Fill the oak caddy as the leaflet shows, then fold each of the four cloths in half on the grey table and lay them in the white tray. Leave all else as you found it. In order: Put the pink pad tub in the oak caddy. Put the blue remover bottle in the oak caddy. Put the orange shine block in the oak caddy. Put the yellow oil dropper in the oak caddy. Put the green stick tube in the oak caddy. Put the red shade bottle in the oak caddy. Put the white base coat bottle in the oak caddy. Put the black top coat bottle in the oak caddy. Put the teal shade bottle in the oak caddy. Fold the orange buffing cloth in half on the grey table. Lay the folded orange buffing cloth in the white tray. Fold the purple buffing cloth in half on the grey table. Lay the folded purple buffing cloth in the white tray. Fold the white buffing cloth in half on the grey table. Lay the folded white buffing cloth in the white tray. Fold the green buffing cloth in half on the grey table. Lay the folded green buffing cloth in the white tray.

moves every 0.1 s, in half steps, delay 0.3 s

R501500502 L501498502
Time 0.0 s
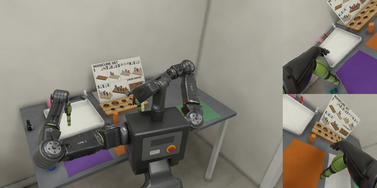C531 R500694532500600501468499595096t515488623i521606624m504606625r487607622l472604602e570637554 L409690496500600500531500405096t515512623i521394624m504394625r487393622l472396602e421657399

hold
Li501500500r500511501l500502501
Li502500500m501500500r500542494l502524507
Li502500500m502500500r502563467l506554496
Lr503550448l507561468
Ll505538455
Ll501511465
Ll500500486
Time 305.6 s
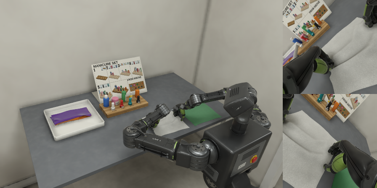C531 R574736572499600501441498581042t515518624i521575625m504575625r488575622l472577609e666678563 L532738545500600499544499410000t514460624i521453625m504449626r488453621l473451610e496688460

Rt500505500i500496500m500495500r500494500l500495500
Rt500506500i500496500m500495500r500494500l500495500
Rt500506500i500496500m500495500r500494500l500495500
Rt500507499i500496500m500495500r500494500l500495500
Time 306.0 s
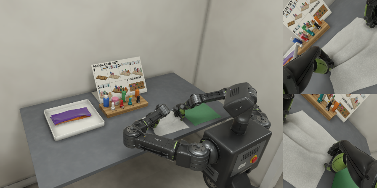C531 R574736572499600501441498581034t515520625i521570625m504569625r488567622l472570609e666678563 L532738545500600500544499410000t514460624i521453625m504449626r488453622l473451610e496688460

Rt500508499i500496500m500495500r500494500l501495500
Rt500508499i500496500m500495500r500494500l501495500
Ri500496500m500495500r500494499l500495500
Rt500506500i500496500m500494500r500494499l500495500
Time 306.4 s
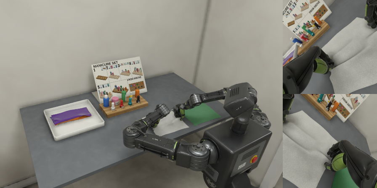C531 R574736572499600501441498581024t515524625i521565625m504563625r488560622l472564609e666678563 L532738545500600500544499410000t514460624i521453625m504449626r488453622l473451610e496688460

Rt500505500i500496500m500494500r500494500l500495500
R502500499t500506500i500496500m500494500l500495500
Rt500507499i500496500m500494499r500495500l500495500
Rt500508499i500495500m500494499l500495500
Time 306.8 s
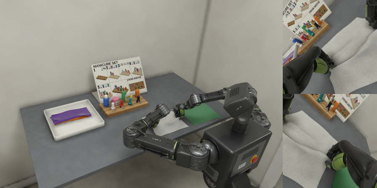C531 R574736572499600501441498581014t515529625i521560625m504557626r488552621l472558609e666678563 L532738545500600499544499410000t514460624i521453625m504449626r488453621l473451610e496688460

Rt500508499i500495500m500494499l500495500
Rt500502500i500495500
Ri500495500
Ri500495499
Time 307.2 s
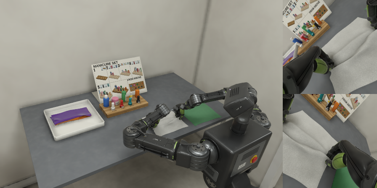C531 R574736572499600501441498581003t515534625i521555625m504550625r488547622l472551609e666678563 L532738545500600500544499410000t514460624i521453625m504449626r488453621l473451610e496688460

Rt500505499i500498500
Rt501512497i500497499m501497499
Rt502519494i499494497m501495498
Rt502522492i499491496m501494497
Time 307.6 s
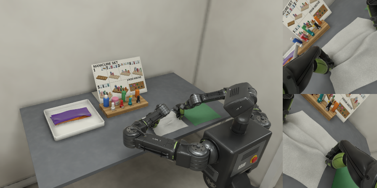C531 R574736572499600501441498581000t515534625i521550625m503548626r488547622l472549609e666678563 L532738545500600500544499410000t514460624i521453625m504449626r488453622l473451610e496688460

hold
hold
hold
hold
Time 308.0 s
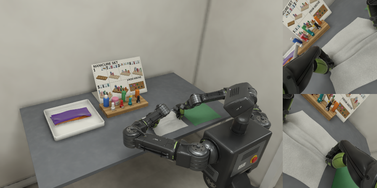C531 R574736572499600501441498581000t515536625i520550625m504548626r488547622l472549609e666678563 L532738545500600500544499410000t514460624i521453625m504449626r488453622l473451610e496688460

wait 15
R500496500t503523492i499490496m501493497 L499500498t503481492i499509496m500507497
R500492500t503523491 L499494498t503480492
R499488498 L499488498
R501482497m500492496 L501484497
R502476496i500489495 L502478496
R502472499 L501472497
R500470500 L502470499
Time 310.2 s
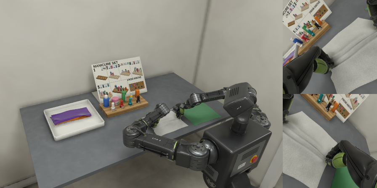C531 R574735572499600501441498581000t515537625i520550625m505549626r488547622l472549609e666677563 L531737545500600499544499410000t514459624i521452625m503449626r488453622l473451610e496688460

R502474499 L502472499
R502484499 L502482499
R501492497
hold
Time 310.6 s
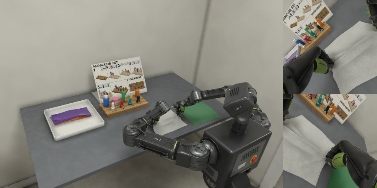C531 R574729572499600501441498581000t516537625i521551625m504549626r488546622l472549609e666675562 L532732544500600499544499410000t514459624i521452625m503449626r488453621l473451610e496685460

hold
hold
R502484499 L501484497
R502470499 L501470497
R501456497499500498500 L502456496
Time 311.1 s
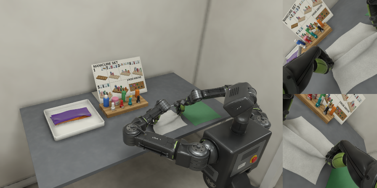C531 R574728572499600501441498581000t516537625i521551625m504549626r488546622l472549609e666674562 L532730545500600499544499410000t514459624i521452625m503449626r488453621l473451610e496685460

R502450496 L504448495
R503444494 L505444493
R506444490497500499500e503468494 L506444490e499466498
R508444486 L510444485e500468496
